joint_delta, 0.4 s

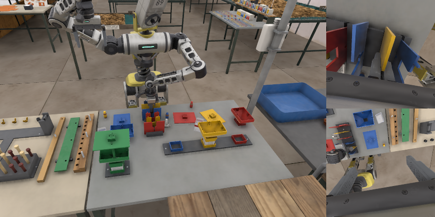R joints 167 56 -125 101 -46 115 -138, 301 -301 1317, 0 0 -100, 0 -100 0, 110. L joints 79 9 -111 110 72 -74 12, 282 -18 858, 0 0 -100, -100 7 0, 3. Torso joints 463. Base. Camera 1273 -194 1651, -76 20 -61, 23 97 3

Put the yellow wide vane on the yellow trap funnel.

R500499500500500500500500 L575529582563591437500497
